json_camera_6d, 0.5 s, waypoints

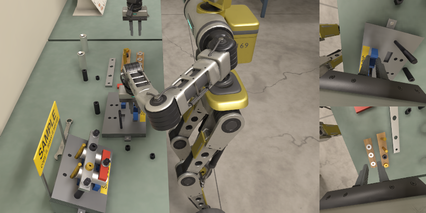R -114 -352 1574, 0 76 65, -100 1 -2, 26. L -95 14 1301, -1 65 76, -100 1 -1, 18. Base. Camera 924, 0 -76 -65
{"right": {"position": [-0.114, -0.352, 1.574], "rotation": [0.018, 0.652, -0.758, -1.000, 0.009, -0.015], "gripper": 0.026}, "left": {"position": [-0.095, 0.014, 1.301], "rotation": [0.014, 0.763, -0.646, -1.000, 0.007, -0.014], "gripper": 0.018}, "base": [0.000, 0.000, 0.000]}

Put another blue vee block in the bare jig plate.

{"right": {"position": [-0.114, -0.352, 1.573], "rotation": [0.018, 0.652, -0.758, -1.000, 0.008, -0.017], "gripper": 0.026}, "left": {"position": [-0.098, 0.015, 1.311], "rotation": [0.014, 0.763, -0.646, -1.000, 0.007, -0.013], "gripper": 0.000}, "base": [0.000, 0.000, 0.000]}
